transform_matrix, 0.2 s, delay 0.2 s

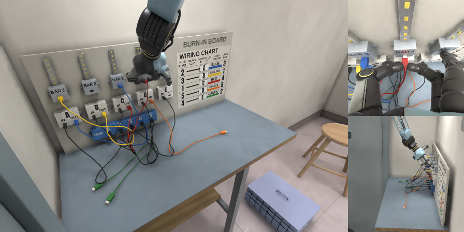R 851 319 261, 68 8 -73, 14 -99 2, 7, tips 0 -18 159, 30 94 177, 0 13 161, -30 94 177. Camera 147 392 505, 83 -22 -51, -27 -96 -3
matrix: 0.723 0.143 0.675 0.851 0.116 -0.990 0.085 0.319 0.681 0.017 -0.733 0.261; gripper: 0.007; thumb: 0.000 -0.018 0.159; index: 0.030 0.094 0.177; middle: 0.000 0.013 0.161; ring: -0.030 0.094 0.177

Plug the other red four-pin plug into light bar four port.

matrix: 0.721 0.107 0.685 0.856 0.118 -0.993 0.031 0.321 0.683 0.058 -0.728 0.262; gripper: 0.000; thumb: 0.000 -0.001 0.148; index: 0.030 0.094 0.176; middle: 0.000 -0.013 0.143; ring: -0.030 0.094 0.176
